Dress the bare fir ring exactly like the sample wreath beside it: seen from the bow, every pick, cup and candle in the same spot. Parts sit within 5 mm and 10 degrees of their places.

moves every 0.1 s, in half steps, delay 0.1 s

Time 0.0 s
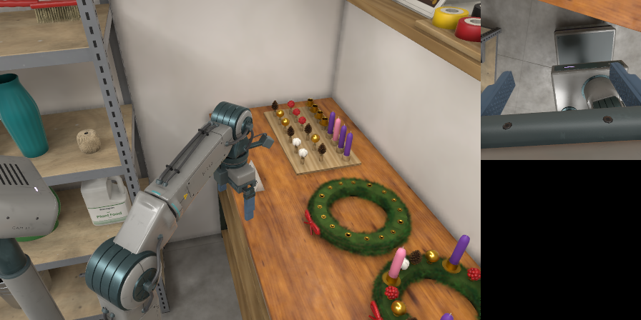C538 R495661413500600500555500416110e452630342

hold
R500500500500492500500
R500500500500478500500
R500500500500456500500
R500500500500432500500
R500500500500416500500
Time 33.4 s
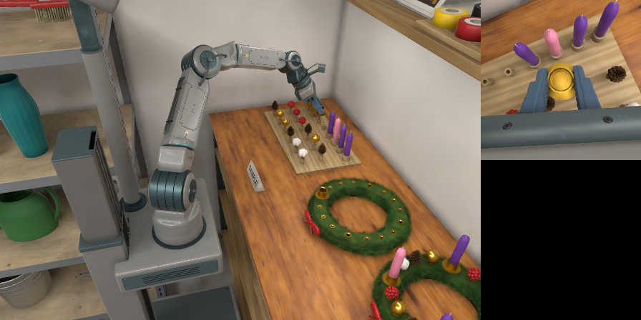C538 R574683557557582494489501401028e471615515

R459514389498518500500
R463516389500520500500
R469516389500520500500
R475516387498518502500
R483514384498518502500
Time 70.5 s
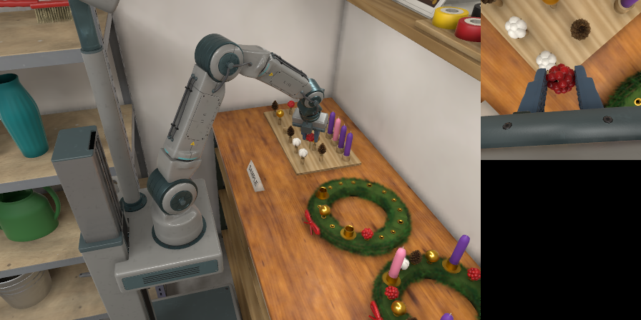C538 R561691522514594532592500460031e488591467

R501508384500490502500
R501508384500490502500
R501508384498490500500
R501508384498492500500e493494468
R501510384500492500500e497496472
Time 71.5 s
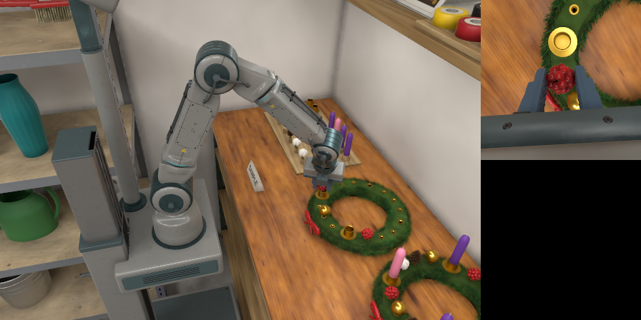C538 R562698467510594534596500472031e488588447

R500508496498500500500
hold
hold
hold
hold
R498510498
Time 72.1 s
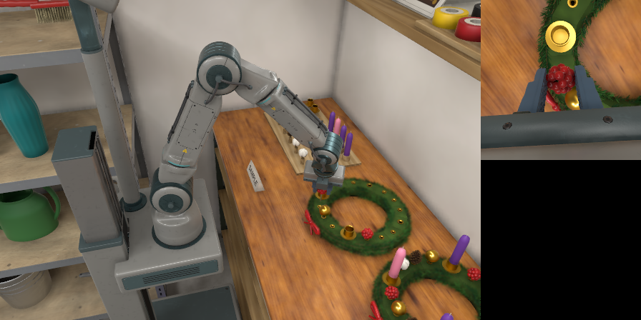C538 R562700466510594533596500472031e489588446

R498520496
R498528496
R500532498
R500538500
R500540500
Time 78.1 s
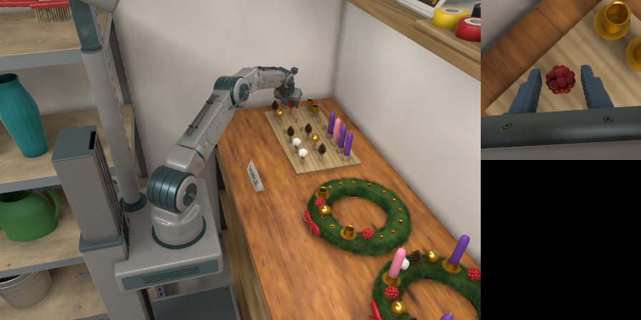C538 R555712624525582552590500456045e493643523

hold
hold
R500498500
R500486500
R500468500
R500448498
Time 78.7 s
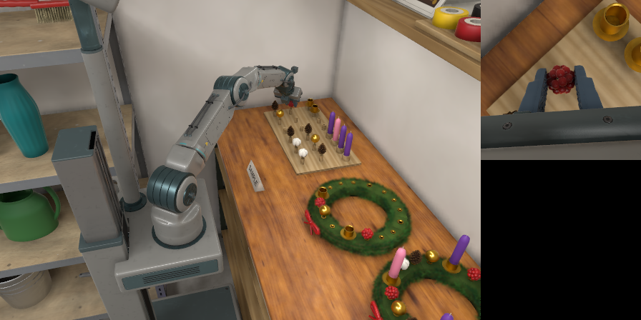C538 R555710624525582552590500456030e492642523

R504436492
R513428470
R525430443500502500500
R534440419500506500500
R538454405500508500500
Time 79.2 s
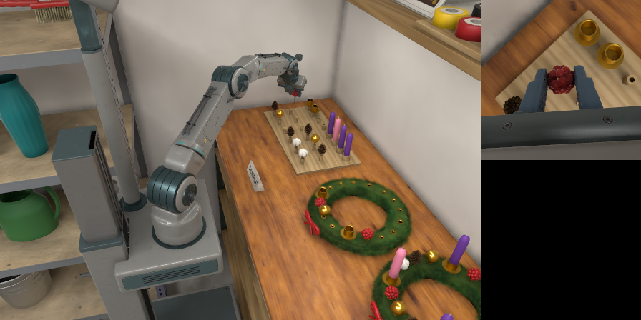C538 R559694616526582551589500455030e492631518

R544466397500510500500
R546474393500512500500e497438446
R546480393498514500500
R544484393498514500500
R546486393500514500500
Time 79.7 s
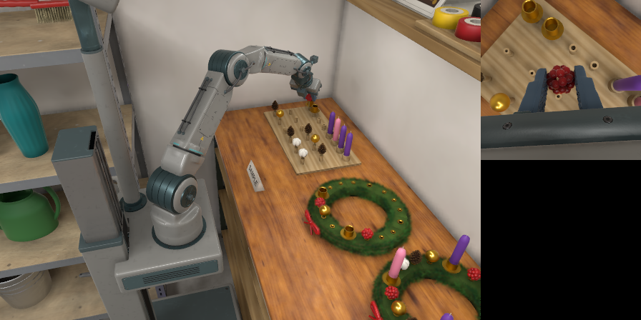C538 R570686589531582548584500446030e492613503

R548490391500514500500
R546494391500512500500
R546498391500512502500
R546500391500514502500
R548504393498514500500
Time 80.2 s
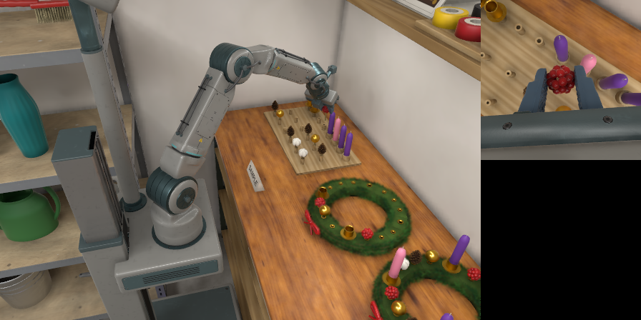C538 R583684561536582545577501437030e495604489

R546508393498512500500
R546510391500512500500
R546512391500514500500
R546514393500514500500e517496464
R544520395498512500500
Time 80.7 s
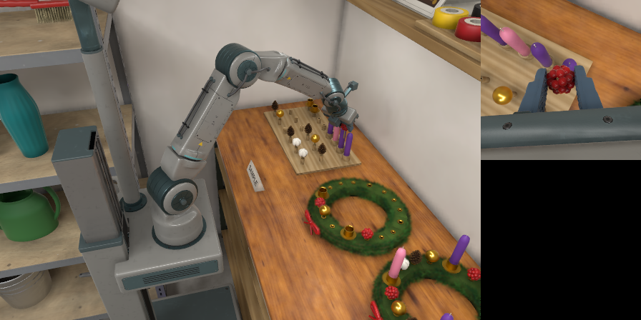C538 R595687533541582540569500428030e499600476

R544524393498512500500
R546526393500514500500
R546528395500514500500
R544528395500512500500
R544526397500510500500
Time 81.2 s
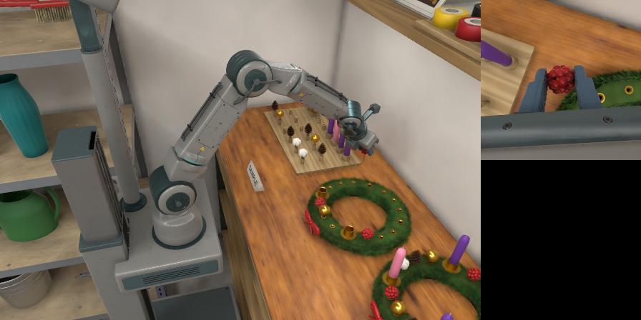C538 R607693506546582534560500420030e506601466

R542526399500508500500
R538526409500506500500
R528518431
R519510456e516510484
R508504480
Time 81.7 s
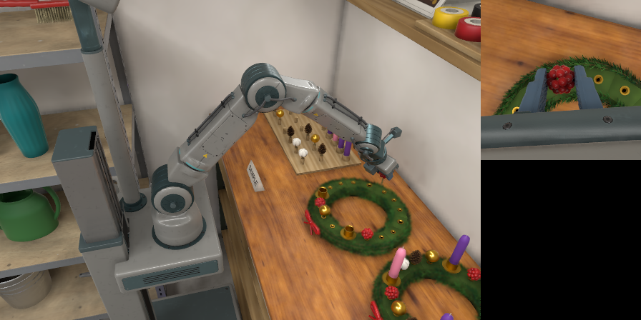C538 R616699483548582532556500417030e514605454

R502502494
hold
hold
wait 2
R500500502
hold
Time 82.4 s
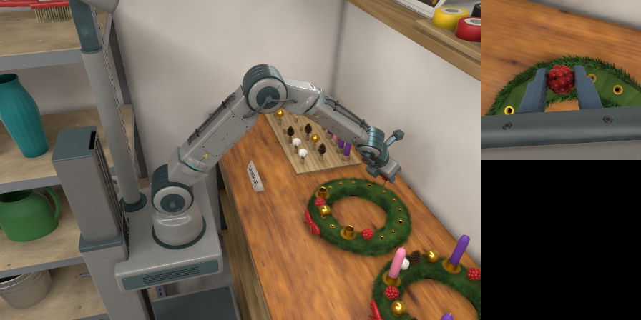C538 R617700482548582532556500417030e515605454

hold
hold
R508506504
R514516508
R514526506
R506532502
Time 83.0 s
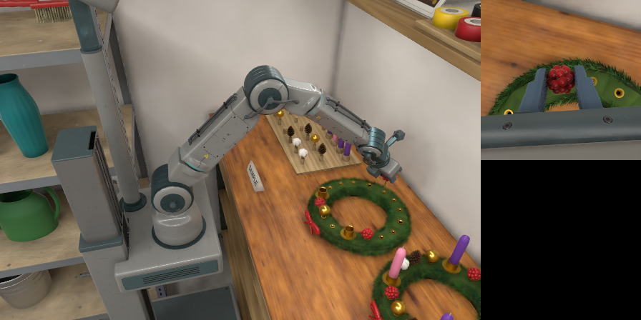C538 R619701483548582532556500417030e517607454

R502538500
R500542500
R500540502500500500497
R500532500
R500518500
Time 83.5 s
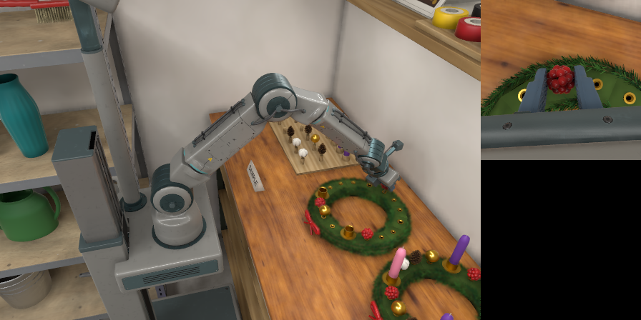C538 R620711483548582532556500417030e521611453

hold
hold
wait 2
R500504500500500500510
hold
R500502500
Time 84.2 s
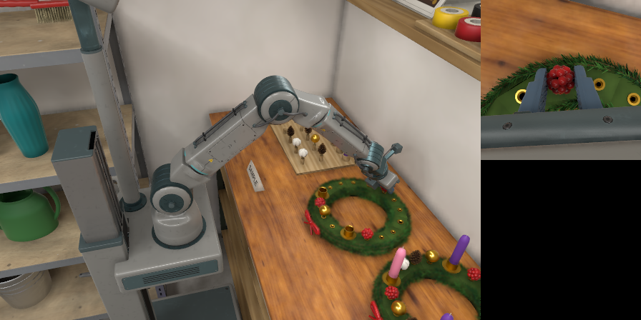C538 R620713483548582532556500417038e522612452

hold
R496492496
R488482492
R478462494
R466442507
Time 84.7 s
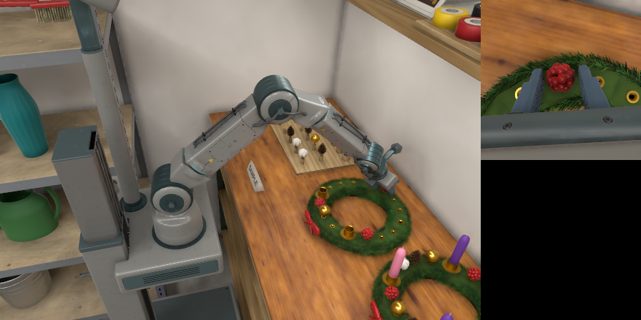C538 R619712482548582532556500417040e521611452

R459434531500498500500
R457436559500496500500
R462444585500494500503
R466454599502492500500
R468460605502492498500
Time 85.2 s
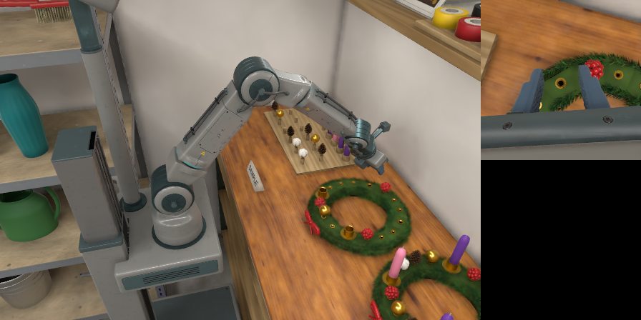C538 R609696493547581533558500419040e509601458

R472464607502492498500
R472468611502490498500
R474472611502490498500e475502555
R472474611502492498500e477504557
R473478613502492498500e481508552
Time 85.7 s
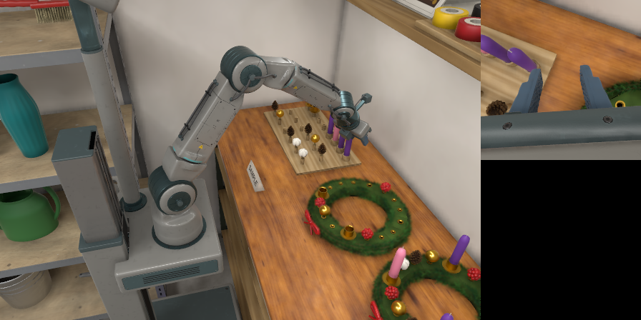C538 R601687521546580539564500424043e502599470

R472482611502492498500
R474488611502490498500
R473490613502490498500
R473494613502492498500
R473498613502492496500
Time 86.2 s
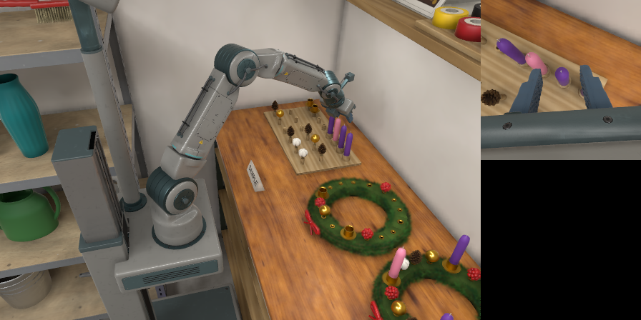C538 R593683550544579543570500429043e498603484

R471502613502490496500
R473506613502490498500
R473510613504492498500
R473516613504492498500
R472520611502490498500
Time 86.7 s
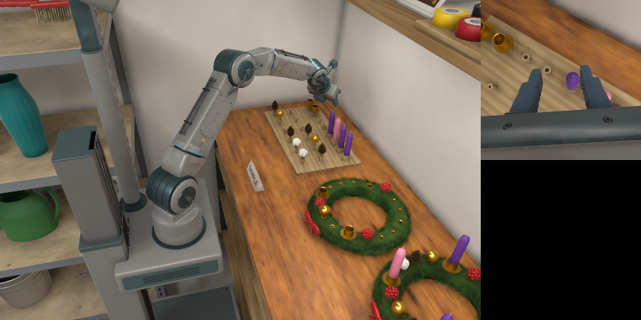C538 R586684580542577548576500435043e496612499

R474528607502490498500
R474540603502492498500e499572560
R476554589502494498500e499574556
R482568570502496498500e503572544
R491566544502498500500e507558530
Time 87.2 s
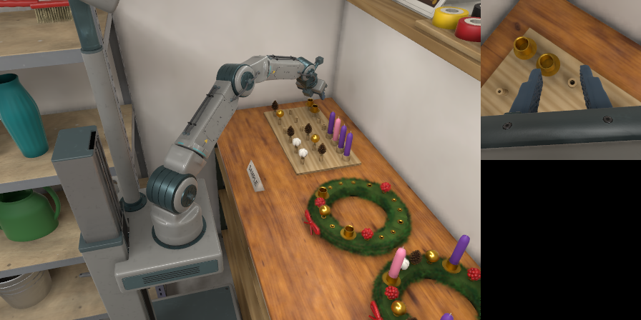C538 R579693607539576552580499440043e497629514

R494552522502498500500
R498530506
hold
hold
R500498500
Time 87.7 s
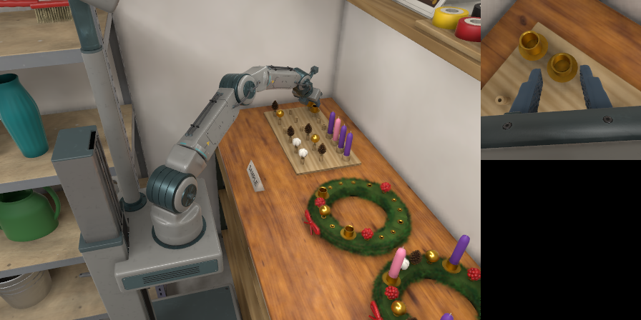C538 R577705613539576553581500441043e498638518

hold
R502504502
R506512508
R512524514
R518532522
R519532524
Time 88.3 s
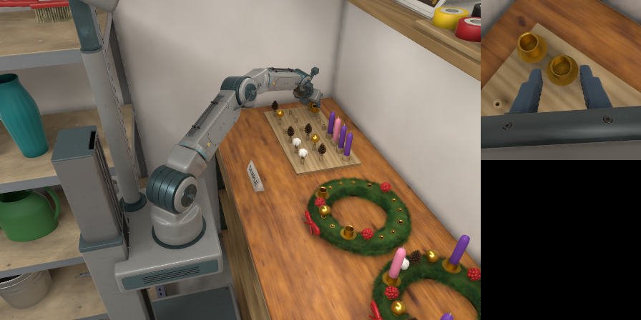C538 R578707614539576553581500441043e499642519

R514528520
R508518512
hold
hold
hold
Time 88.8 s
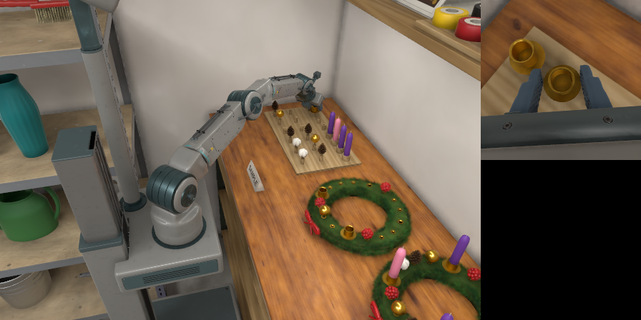C538 R582713619539576553581500441043e503654521

R500498500500500500482
hold
hold
hold
R500492498
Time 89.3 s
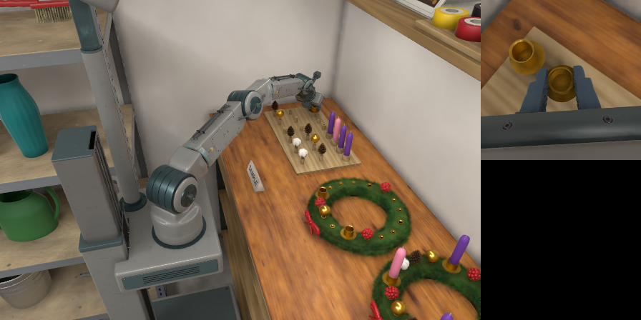C538 R582713619539576553581500441028e503654521

R500478498
R500456500
R500438498
R506426488
R511418470
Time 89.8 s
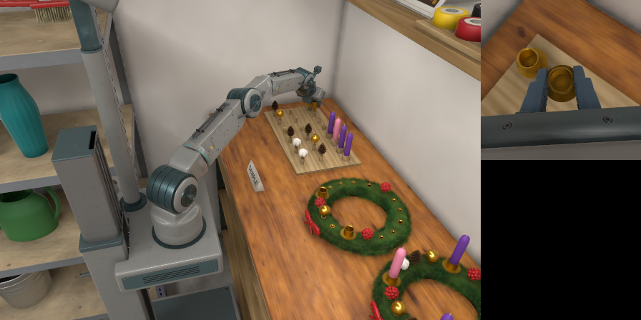C538 R582705618539576553581500441028e502651520

R521422446
R528432423
R536448405500502500500
R538460397
R540470393500502502500
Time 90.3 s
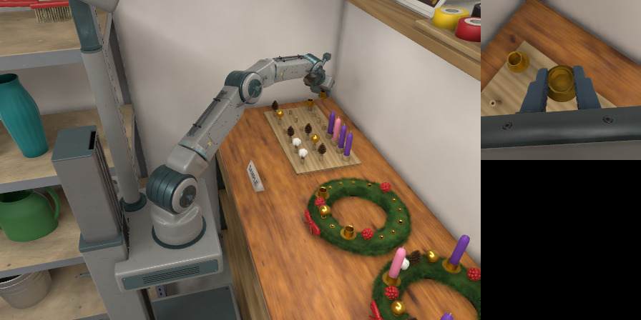C538 R588687603539575553581500441028e503631511

R542480391500502502500e511444440
R542486389500502500500
R540490391500502500500
R538490389500502500500
R537494387
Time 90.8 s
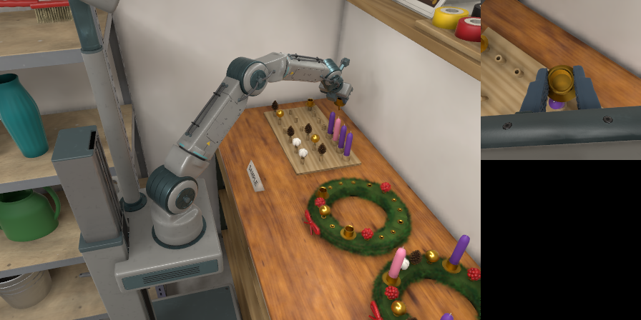C538 R598681575540575553580500440028e506616494

R533496387500502500500
R531500387
R527502385498502500500
R527506385498502500500
R523506385
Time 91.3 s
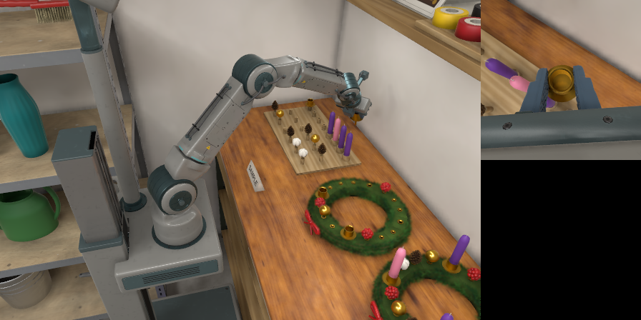C538 R607681546541575552579500438028e510608476

R521510385500502502500e509486440
R519512384e507488442
R515516384500502500500e507490442
R513518384500502500500
R509520386500502500500
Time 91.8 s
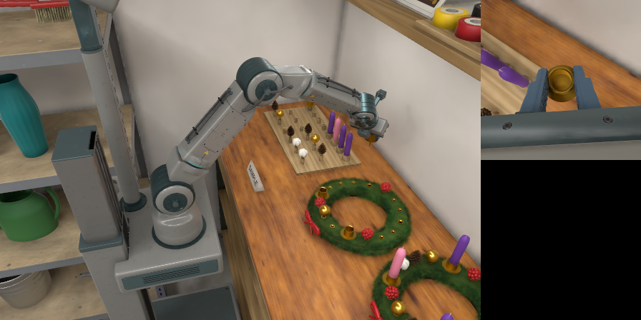C538 R613684516541575551578500437028e512604460

R507522386500502500500
R505524386
R505526386500502500500
R503528386
R501528386500502502500
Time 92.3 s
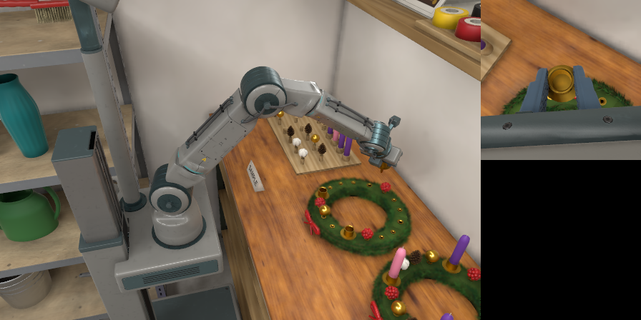C538 R615690486543575550577500436028e514604444

R501528386
R502528390500502500500
R504526394e507516454
R502522412e507514464
R501514438e505512474
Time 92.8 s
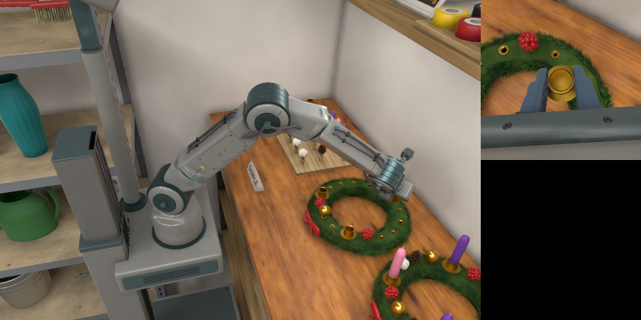C538 R616697457543575550576500435028e516607430

R501508466
R500502486
R500500498
hold
hold
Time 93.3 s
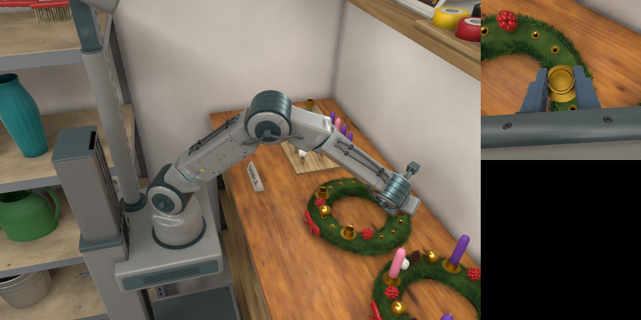C538 R616699448543575550576500435028e517609426

R514504504
R526512509
R528526509
R520534508
R510538504
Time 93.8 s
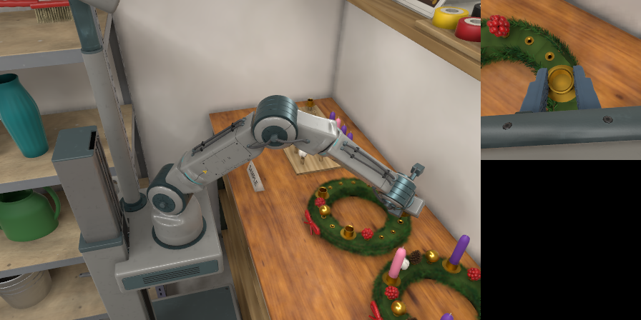C538 R621703449543576550576500435028e520612426

R504538502
R500538500
R500534500
R500522500
R500508500
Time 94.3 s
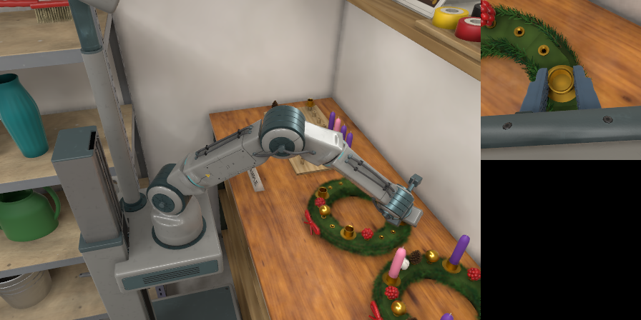C538 R622712450543575550576500435028e524617424

hold
hold
R500502500500500500509
hold
hold
hold
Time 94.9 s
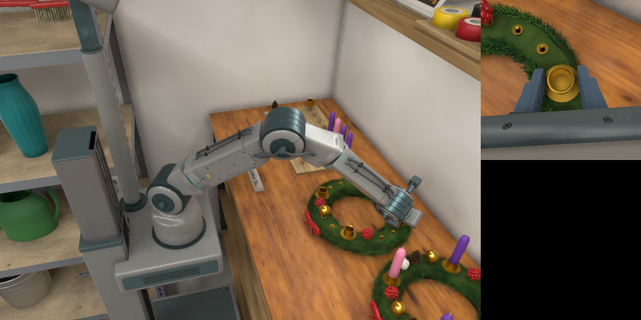C538 R622713449543575550576500434037e525618424

R498490500
R498476498
R492456506
R486436522
R479430550500500500505
R474436579
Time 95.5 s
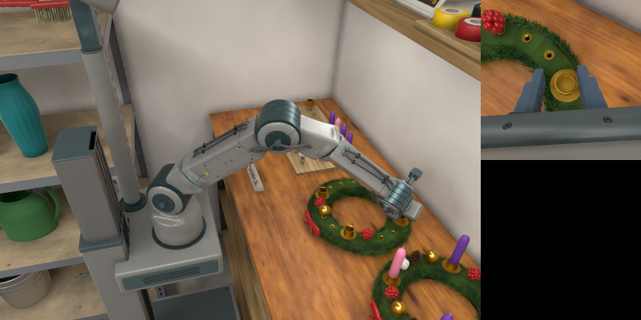C538 R620704451543575550576500434037e521613426

R472448597502498498500
R470458607504496498500
R470466609504496498500e475472547
R471470613504496498500
R471474615502496496500
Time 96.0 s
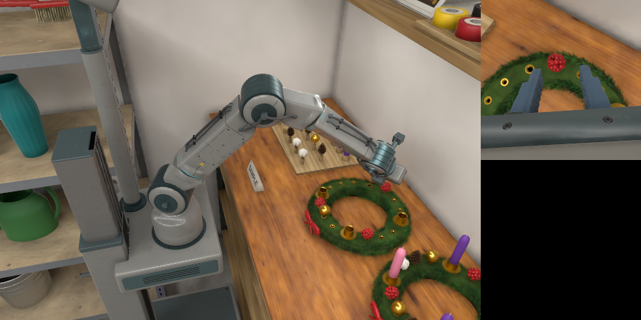C538 R613691475543574552577500436042e512603437

R471476613504496496500
R473480613504496498500
R473480615504496498500
R471484615504496498500
R471486613504496496500
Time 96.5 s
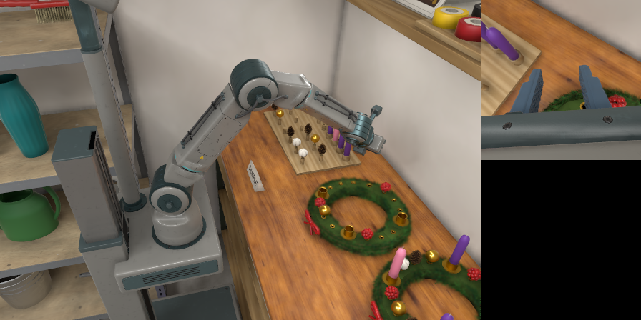C538 R605685505543571556579500439042e508599448

R473488615
R473490615504496498500
R471492617504496498500
R471496613504496496500
R471498615504496496500
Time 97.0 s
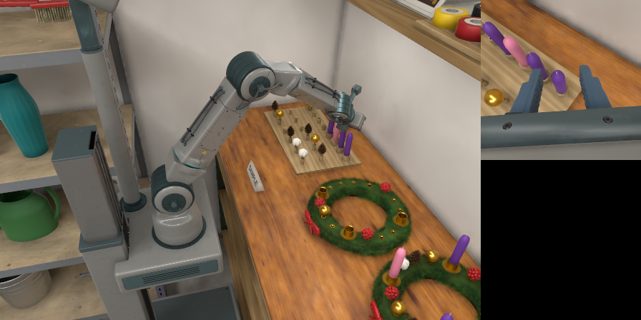C538 R597682535543568559581500441042e507600460

R471500615504498498500e493516566
R471502615504498498500e492520572
R471504617504496496500e492524572
R473506615504496496500
R473508615504496496500
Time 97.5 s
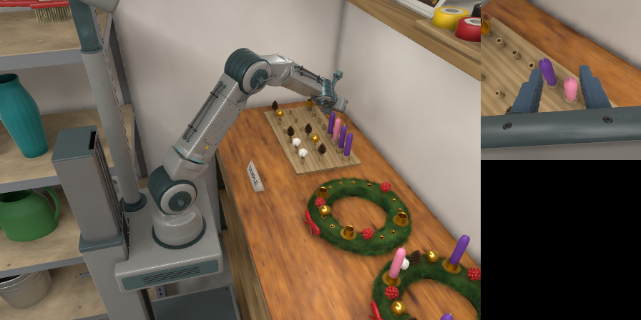C538 R589683566543565563583500444042e505604477

R471512615504496498500
R471514615504496498500
R471518613504496496500
R471522613506498496500
R472530609506498498500
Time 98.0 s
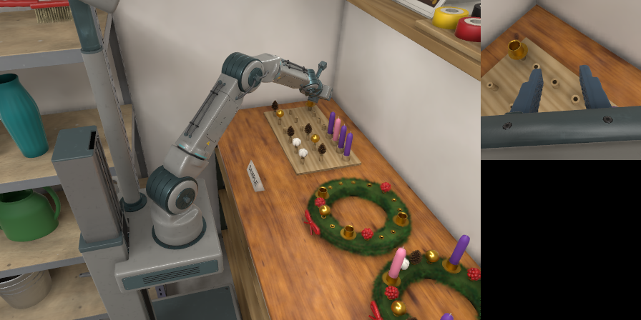C538 R582686596542562566585500447042e501615498

R474538607504498498500
R476552597502498498500
R478566581502498498500
R485566554
R495552526
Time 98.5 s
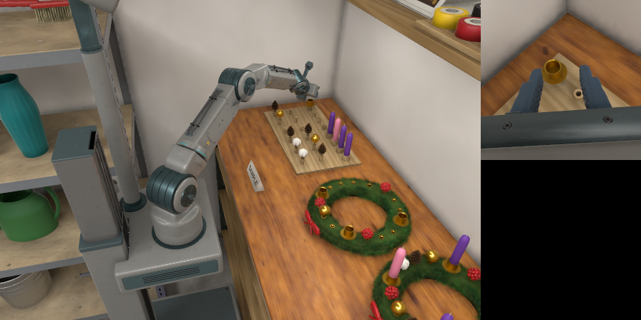C538 R574698622542559569586500448042e497635517

R498530508
R500512500
R500502500
hold
hold
